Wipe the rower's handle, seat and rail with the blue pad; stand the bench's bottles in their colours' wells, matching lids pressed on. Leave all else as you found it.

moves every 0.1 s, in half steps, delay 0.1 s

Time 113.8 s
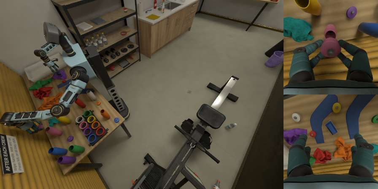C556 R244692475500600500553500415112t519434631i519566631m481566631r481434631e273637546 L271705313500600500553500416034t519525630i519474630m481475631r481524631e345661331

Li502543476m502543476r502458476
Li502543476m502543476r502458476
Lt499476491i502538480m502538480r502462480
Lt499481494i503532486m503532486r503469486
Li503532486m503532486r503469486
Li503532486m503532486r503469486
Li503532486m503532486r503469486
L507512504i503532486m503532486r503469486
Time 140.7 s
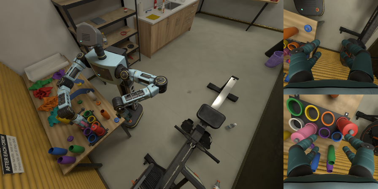C556 R365702322500600500588500452066t519459631i519541631m481541631r481458631e331655391 L455690326500600500588500453052t519534631i519466631m481466631r481534631e523634360

B503480438
B503479433
B504477428
B504476424
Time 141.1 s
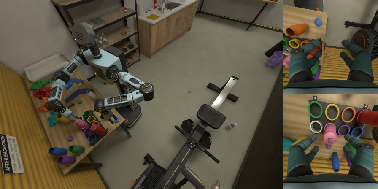C556 R336702338500600500578500437066t519459631i519541631m481541631r481458631e316655411 L426690325500600500578500437052t519534631i519466631m481466631r481534631e499634346

B504475421
B503474419
B504473418
B504474418
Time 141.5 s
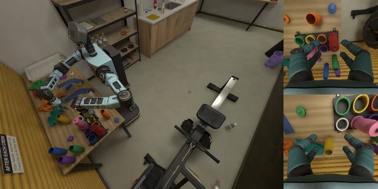C556 R308702360500600500563500422066t519459631i519541631m481541631r481458631e302655441 L393690330500600500563500423052t519534631i519466631m481466631r481534631e465633334

B504474418
B503474418
B504474420
B504475423
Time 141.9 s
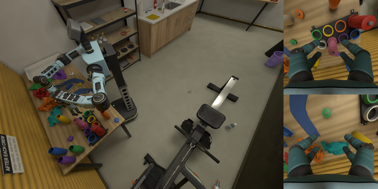C556 R282702395500600500542500409066t519459631i519541631m481541631r481458631e296655475 L356690345500600500542499409052t519534631i519466631m481466631r481534631e427633331

B504477427
B503478431
B503479436
B503481442
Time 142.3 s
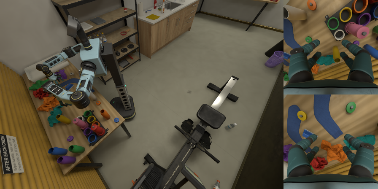C556 R264702437500600500517500402066t519459631i519541631m481541631r481458631e297655506 L323690369500600499518499402052t519534631i519466631m481466631r481534631e393633337

B503484448
B503486454
B502488461
B502490469
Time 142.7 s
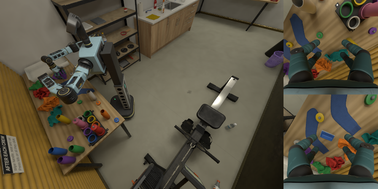C556 R259702465500600500501500400066t519459631i519541631m481541631r481458631e303655527 L307690388500600499501499400052t519534631i519466631m481466631r481534631e370633345

B501493477
B501495485
B500498493
hold
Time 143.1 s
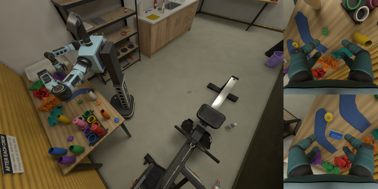C556 R258702477500600500494500400066t519459631i519541631m481541631r481458631e307655537 L300690397500600499494499400052t519534631i519466631m481466631r481534631e360633350

hold
hold
hold
hold
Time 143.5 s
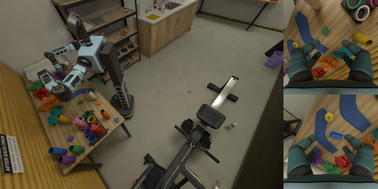C556 R259702478500600500493500400066t519459631i519541631m481541631r481458631e307655537 L300690398500600500494500400052t519534631i519466631m481466631r481534631e359633350

R507484510 L497508517t500507500i500493500m500493500r500507500
R513468518 L493520533
R527456541 L483538557
R542456566 L475550577
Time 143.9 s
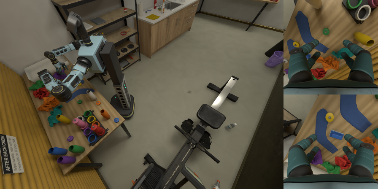C556 R259701479500600500493500400066t519459631i519541631m481541631r481458631e307655538 L299691399500600499494499400058t519537631i519463631m481463631r481537631e357636350

R554462593e516494606 L468562595
R564470611e526486624 L464568608
R573478622e538478633 L464574616
R579484625e550476634 L464576616
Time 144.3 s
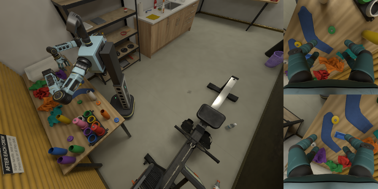C556 R266694491499600500493500400066t519459631i519541631m481541631r481458631e309654553 L294700412501600500494500400065t519541631i519459631m481459631r481541631e343655355

R579490625e562480628 L464576616
R579494625 L464576616
R579494625 L463576618
R579496625 L463576618
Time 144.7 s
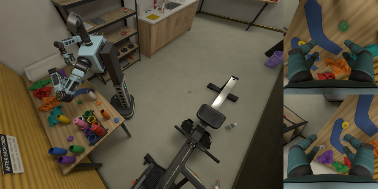C556 R277692510499600500493500400066t519459631i519541631m481541631r481458631e318651574 L288713430501600499494499400066t519541631i519459631m481459631r481541631e330672369

R579496625 L461578616
R579496625 L463578615
R579494625 L461578613
R577494624 L463578612
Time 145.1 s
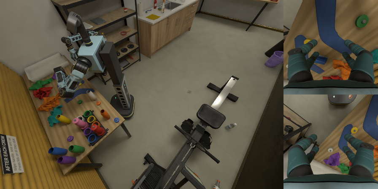C556 R289691530499600499493499400066t519459631i519541631m481541631r481458631e334650591 L282725449501600499494499400066t519541631i519459631m481459631r481541631e322681385

R579494622 L461580611
R577494621 L463580606
R573496614 L465578598
R566494601 L470572585
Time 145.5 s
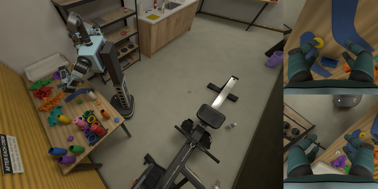C556 R301691549499600500493499400066t519459631i519541631m481541631r481458631e356645602 L275738467501600499494499400066t519541631i519459631m481459631r481541631e316685403

R553496580 L478562562
R539496558 L485550541
R523496534 L492532520
R513498515
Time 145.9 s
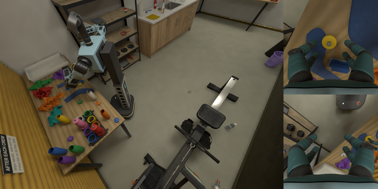C556 R309690563500600500493500400066t519459631i519541631m481541631r481458631e374638605 L272747478501600499494499400066t519541631i519459631m481459631r481541631e315686417

L497506500
hold
hold
hold
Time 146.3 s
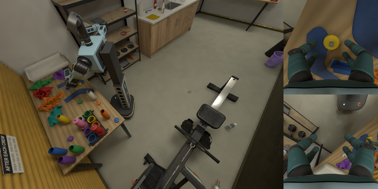C556 R311690566500600500493500400066t519459631i519541631m481541631r481458631e377637605 L271750480500600499494499400066t519541631i519459631m481459631r481541631e315686418

hold
hold
R501498496
R501498493
R501498493
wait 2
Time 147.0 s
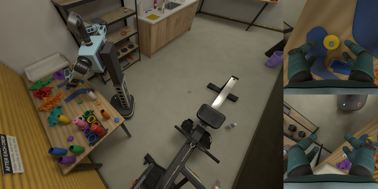C556 R311690566500600500493500400066t519459631i519541631m481541631r481458631e377638605 L271750480500600499494499400066t519541631i519459631m481459631r481541631e315686418

hold
L503512497t500495500i500505500m500505500r500495500
L501524496
L500540494t500495500
L500548494t500495500i500505500m500505500r500495500
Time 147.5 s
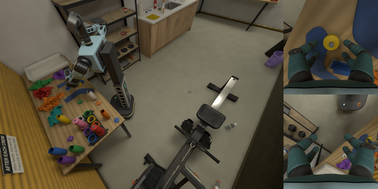C556 R311690565500600500493500400066t519459631i519541631m481541631r481458631e377638605 L271751480500600499494499400062t519539631i519461631m481461631r481539631e315686419

L501546496t500495500i500505500m500505500r500495500
L503538497t500495500i500505500m500505500r500495500
L503524497t500495500i500505500m500505500r500495500
Lt500495500i500505500m500505500r500495500
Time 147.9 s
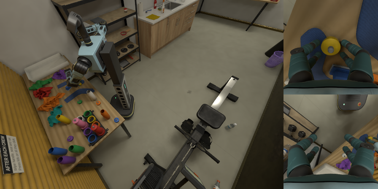C556 R311690565500600500493500400066t519459631i519541631m481541631r481458631e377638605 L270759480500600499494499400049t519532631i519467631m481467631r481533631e316687421

L501504499t500495500i500505500m500505500r500495500
Lt500495500i500505500m500505500r500495500
Lt499500500i500506500m500502500r500495500
Lt500499500i500501500r500499500
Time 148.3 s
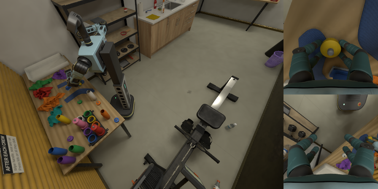C556 R311690565500600500493500400066t519459631i519541631m481541631r481458631e377638605 L270761480500600499494499400039t519527631i519471631m481471631r481528631e317688421

Lt500488497i500518495m500519495r500482495
Lt500476491i500534485m500535485r500466485
L503498497t500469486i500545475m500545475r500456475
L503484497t500476490i500537482m500537482r500464482
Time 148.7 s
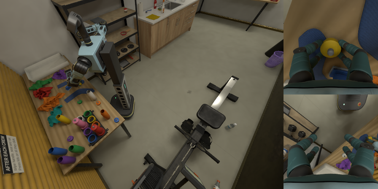C556 R311690565500600500493500400066t519459631i519541631m481541631r481458631e377638605 L270761480500600499494499400035t519525631i519474631m481474631r481526631e317688421

L501470499t499480493i500532486m500532487r500469487
L501450499
L501440499
L501440499
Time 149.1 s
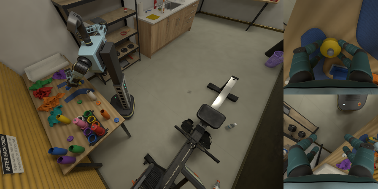C556 R311690565500600500493500400066t519459631i519541631m481541631r481458631e377638605 L270757480500600499494499400034t519524630i519474631m481474631r481525631e316687420

L501450499t499477492i500536483m500536483r500465484
L501468496t499475489i500540479m500540479r500462480
Lt499476490i500539480m500538481r500463481
Lt499480493i500532486m500532486r500469487
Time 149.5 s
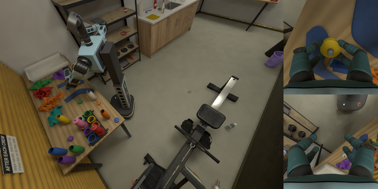C556 R311690565500600500493500400066t519459631i519541631m481541631r481458631e377638605 L270750480500600500494500400033t519524630i519474631m481474631r481525631e315686418

hold
hold
B500500501
B501502507
